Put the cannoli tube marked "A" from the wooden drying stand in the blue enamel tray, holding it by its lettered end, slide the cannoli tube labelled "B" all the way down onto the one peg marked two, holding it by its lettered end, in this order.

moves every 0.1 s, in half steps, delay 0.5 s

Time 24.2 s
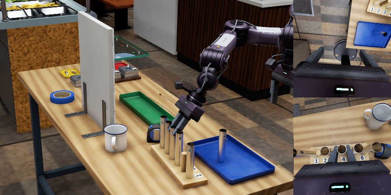C522 R525689633446581478462500593024e588620718 L608643586500600500453500588110e681573570

R504412499
R504414499
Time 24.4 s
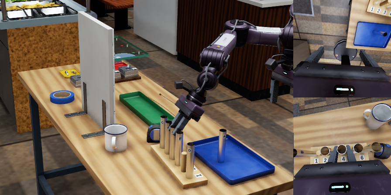C522 R525687633446581478462500593024e588620718 L608643586500600500453500588110e681573570

R505418497
R510436482e508466471
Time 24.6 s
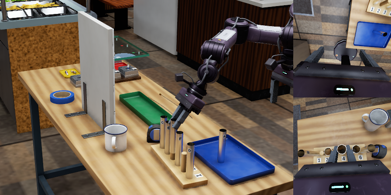C522 R525680633446581478462500593024e588617718 L608643586500600500453500588110e681573570

R517456465e510462459
R522476451e509472453
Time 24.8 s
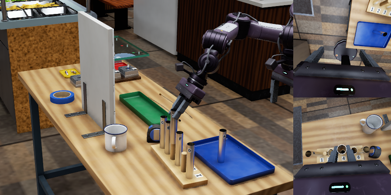C522 R525670634446581478462500593024e589612718 L608643586500600500453500588110e681573570

R525492446
R525500446
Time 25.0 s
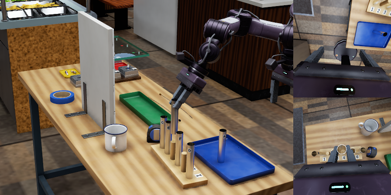C522 R525661633446581478462500593024e590609717 L608643586500600500453500588110e681573570

R524502450
R523514456
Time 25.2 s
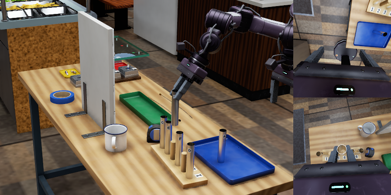C522 R526653632446581478462500593024e591605715 L608643586500600500453500588110e681573570

R519532465
R510546482
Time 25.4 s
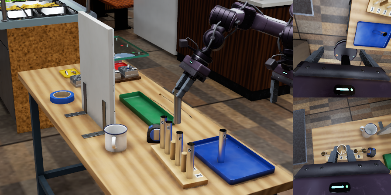C522 R528651627446581478462500593024e592601710 L608643586500600500453500588110e681573570

R503552496
R502550502
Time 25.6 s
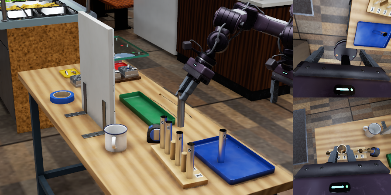C522 R530651620446581478462500593024e592601704 L608643586500600500453500588110e681573570

R502542502e496516499
R504524503
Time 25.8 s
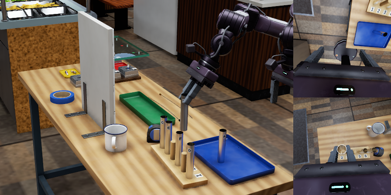C522 R533652615446581478462500593024e593601700 L608643586500600500453500588110e681573570

hold
hold
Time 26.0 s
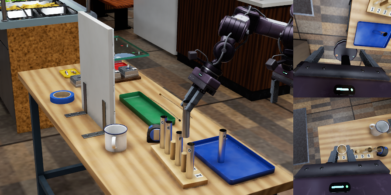C522 R534657612446581478462499593024e592603698 L608643586500600500453500588110e681573570

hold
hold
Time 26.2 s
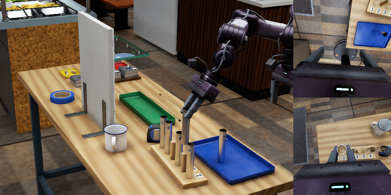C522 R534663612446581478462500593024e591606698 L608643586500600500453500588110e681573570

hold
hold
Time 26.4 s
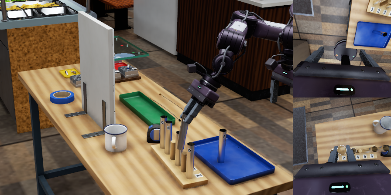C522 R534667612446581478462500593024e591607699 L608643586500600500453500588110e681573570

R502498502
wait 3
R506498501502500492500
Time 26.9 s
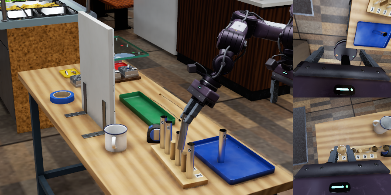C522 R534666613446581478462500593024e591607699 L608643586500600500453500588110e681573570

R508498502505500485500
R506498501507500483500
R506498501507500483500
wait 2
